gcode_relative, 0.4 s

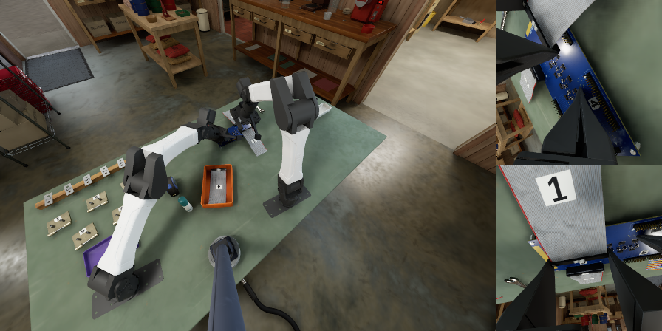R 458 -325 43, 45 2 -89, -5 100 -1, 67. L 467 -239 21, 42 -57 -71, -43 57 -70, 0. Camera -97 -34 634, 50 -27 -83, -48 -88 0

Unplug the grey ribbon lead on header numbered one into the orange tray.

T1 G91 G1 X-3.4 Y-1.9 Z11.5 A0.2 B-0.2 C-0.7 S57.2
T2 G91 G1 X0.0 Y0.0 Z0.0 A-0.2 B0.1 C0.1 S0.0
